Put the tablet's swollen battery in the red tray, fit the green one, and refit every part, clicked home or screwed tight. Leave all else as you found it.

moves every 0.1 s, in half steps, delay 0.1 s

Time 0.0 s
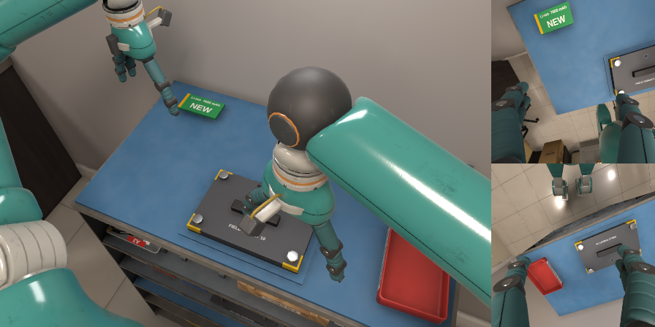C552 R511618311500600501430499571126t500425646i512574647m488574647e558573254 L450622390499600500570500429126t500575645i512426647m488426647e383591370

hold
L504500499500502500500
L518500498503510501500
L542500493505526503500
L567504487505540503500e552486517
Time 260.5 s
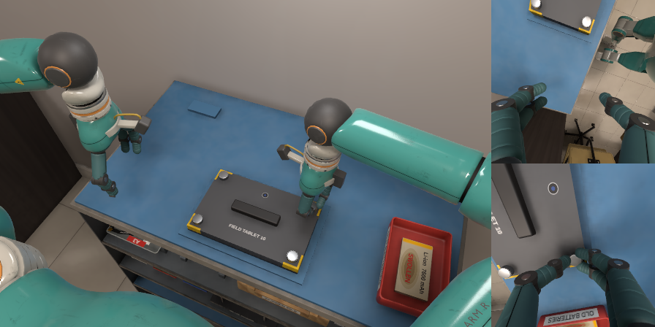C552 R528664350500600500555500583006t500488644i512511646m488512646e579599297 L439637355500600500483500401079t500549645i512452647m488452646e366595359

R500500500500516500500
R500498500500530500500
R500500500500534500500
R500500500500530500500
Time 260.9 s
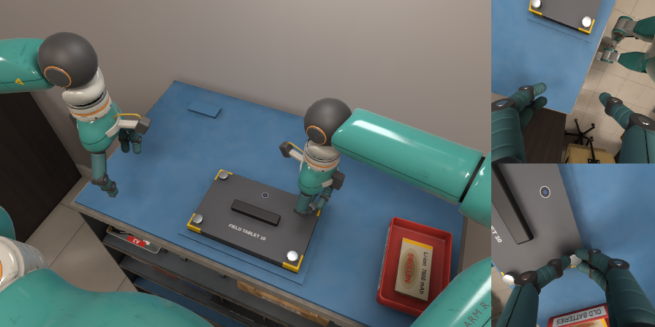C552 R527664350500600500567500575006t500488644i512511646m488512646e579599297 L439637355500600500483500401079t500549645i512452647m488452646e366595359

R500500500500518500500e497492499
R500500500498508501500
hold
hold
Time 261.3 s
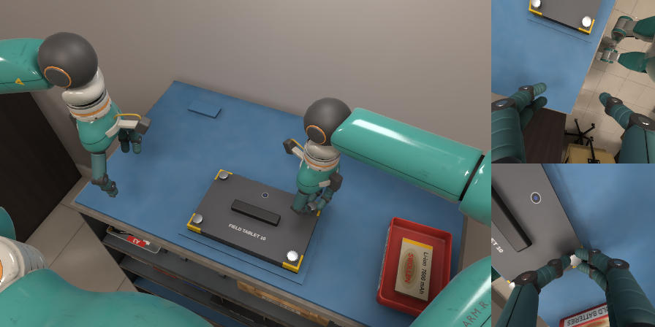C552 R527664350500600500575500567006t500488644i512511645m488512646e579598297 L439637355500600500483500401079t500549645i512452647m488452646e366595359

R500500500500516500500
R500500500500532500500
R500500500500534500500
R502500499500530500500
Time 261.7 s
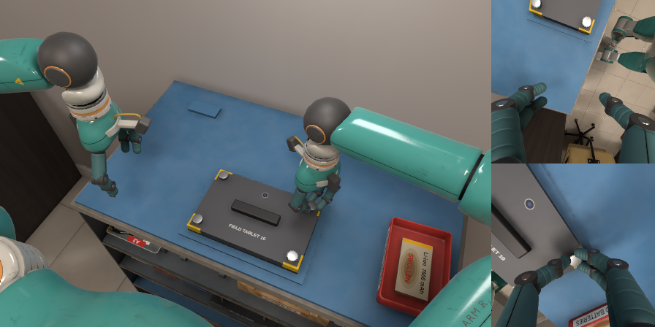C552 R527664351500600500583500555006t500488644i512509645m488513646e579598298 L439637355500600500483500401079t500549645i512452647m488452646e366595359

R501500497500520500500t500530481i500479489m500472485
hold
hold
R500500500500516500500
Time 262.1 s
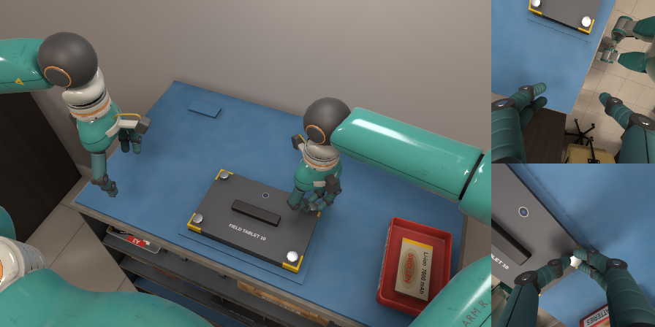C552 R527664350500600500589500546006t500488644i512509645m488514646e579597297 L439637355500600500483500401079t500549645i512452647m488452646e366595359

R500500500500532500500
R500500500500536500500i500481489m500470484
R502500499500532500500
R501500497500520500500e501492496
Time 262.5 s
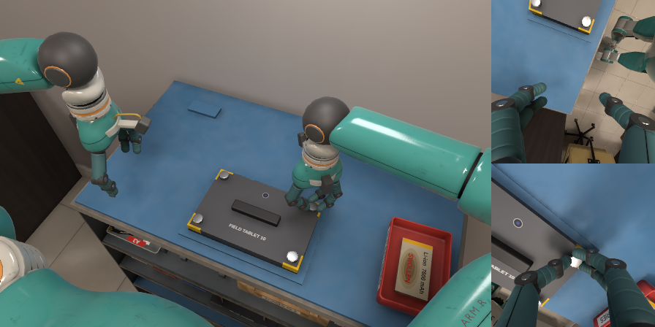C552 R527664351500600500596500526005t500489643i512507645m488515646e578597298 L439637355500600500483500401079t500549645i512452647m488452646e366595359

Rt500528483i500485492m500468483
Ri500496498m500466481
R502506499498500501500i500489494m500472486
hold
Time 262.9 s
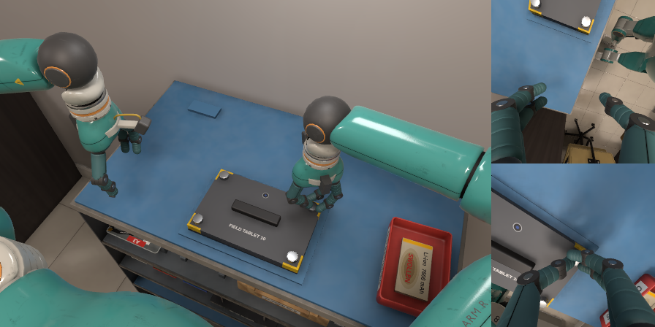C552 R527663351500600501598500520000t500495641i512499641m488514646e578596297 L439637355500600500483500401079t500549645i512452647m488452646e366595359

hold
R502502499t500518490i500492496m500479491
R502500499t500506497i500497499m500492498
R500500500t500499500i500501500m500501500
R500500500t500498500i500502500m500503500
R499498498t500497500i500503500m500504500
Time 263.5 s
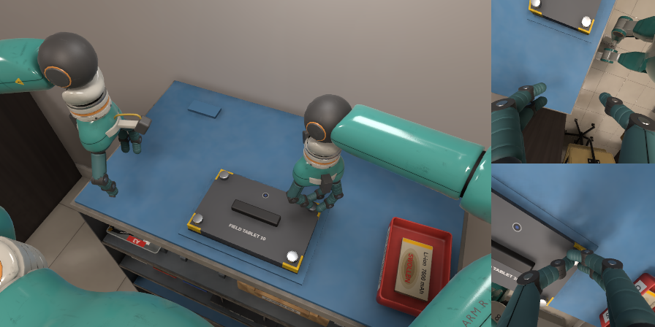C552 R527663351500600500598500520000t500494642i512500641m488514647e578596297 L439637355500600500483500401079t500549645i512452647m488452646e366595359

R500492500t500501500i500499500m500500499
R500474500t500495501i500509502m500504500
R502456493500496500500t500483502i500521504m500512500
R513450468500478500500t500473503i500531505m500521500
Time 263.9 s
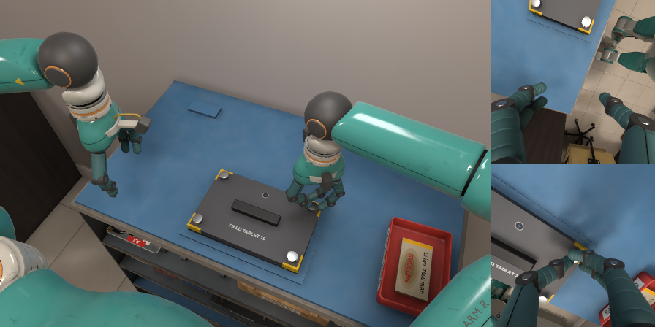C552 R527660350500600500598500520000t500492642i512501641m488516646e578595297 L439637355500600500483500401079t500549645i512452647m488452646e366595359

R525452441500458500500t500468503i500534504m500526500
R533456420500442500500t500473501i500530502m500522500e537484425
R537456408500432500500
R540456403500430500500t500492500
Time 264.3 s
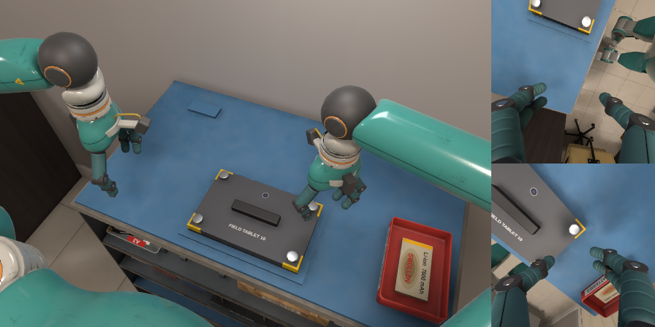C552 R532650339500600500588500547063t500459646i512537647m488541647e584591285 L439637355500600500483500401079t500549645i512452647m488452646e366595359

R541460405499432498500
R538462410497436499500i500502500
R533464420497442499500
R524474439498456501500
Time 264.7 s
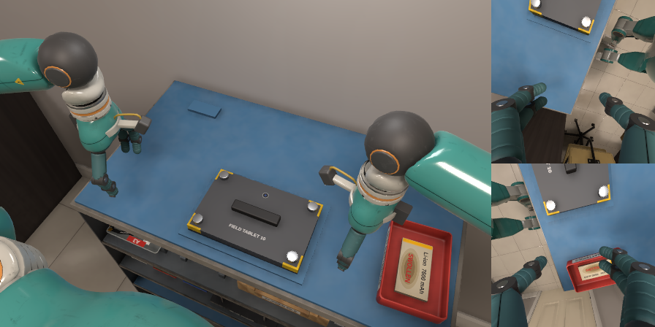C552 R540640318500600501553499585079t500451646i512547646m488547647e591591264 L439637355500600500483500401079t500549645i512452647m488452646e366595359

R515484462498470501500
R507492483
R503496495
hold
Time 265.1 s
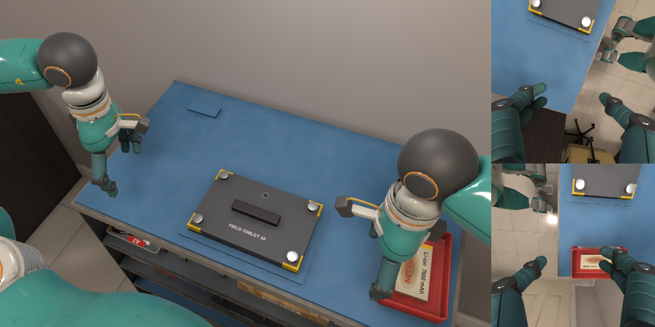C552 R544636308500600501531499595079t500451646i512547647m488548647e593592254 L439637355500600500483500401079t500549645i512452647m488452646e366595359

hold
hold
R500502500500498500500
hold
R500500500
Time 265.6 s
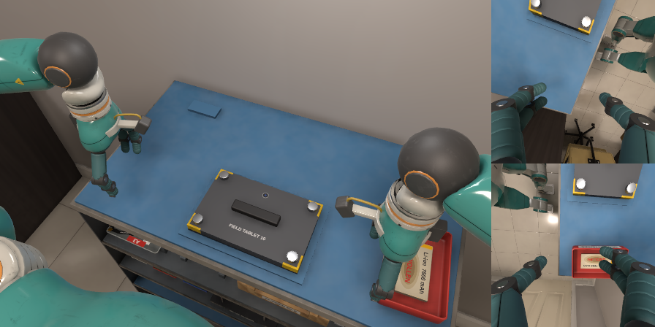C552 R544636308500600500530500595079t500451646i512547647m488548647e593592254 L439637355500600500483500401079t500549645i512452647m488452646e366595359

hold
hold
hold
hold
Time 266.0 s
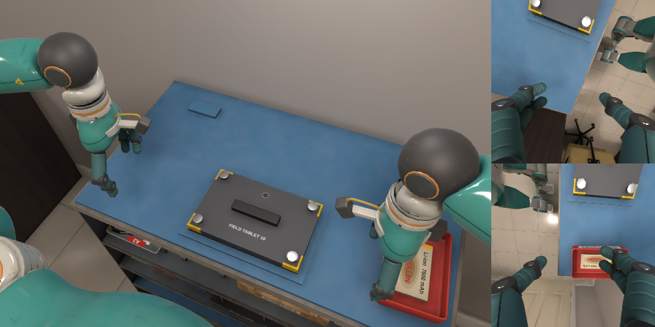C552 R544636308500600500530500595079t500451646i512547647m488548647e593592254 L439637355500600500483500401079t500549645i512452647m488452646e366595359

hold
hold
hold
hold
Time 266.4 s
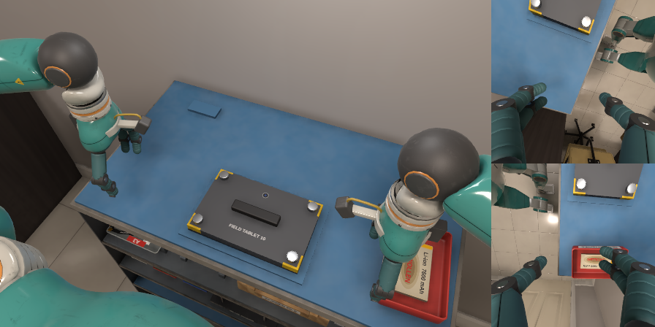C552 R544636308500600500530500595079t500451646i512547647m488548647e593592254 L439637355500600500483500401079t500549645i512452647m488452646e366595359

done
